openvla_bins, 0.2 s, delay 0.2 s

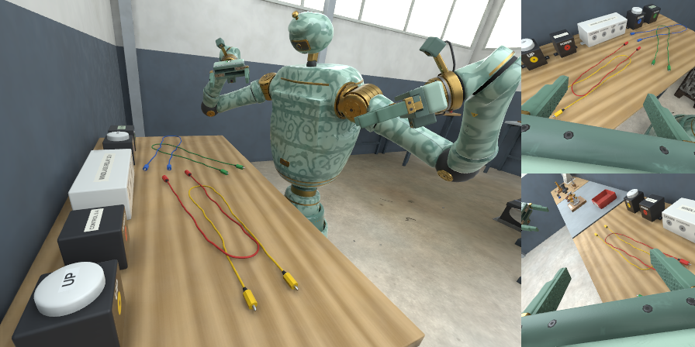R -107 -317 816, 8 73 -68, -99 12 2, 110. L 205 -106 473, -89 28 36, 30 -21 93, 104. Base. Camera 369, 10 -91 -40

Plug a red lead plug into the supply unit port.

128 128 128 128 128 128 255 94 132 144 134 137 140 64 128 128 128
